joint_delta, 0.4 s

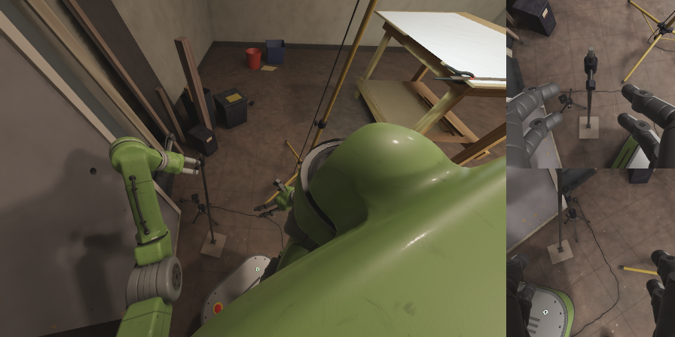R joints 71 -47 30 128 89 -132 66, 285 -305 659, 61 18 -77, 25 -97 -2, 126, tips 18 -74 147, 18 74 147, -18 74 147, -18 -74 147. L joints -26 9 46 76 61 -126 113, 554 -107 796, 31 -45 -84, -82 -58 1, 65, tips 18 41 146, 18 -41 146, -18 -41 146, -18 40 146. Torso joints 479. Camera 88 -48 1316, 45 -38 -81, -65 -76 0

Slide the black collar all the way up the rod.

done
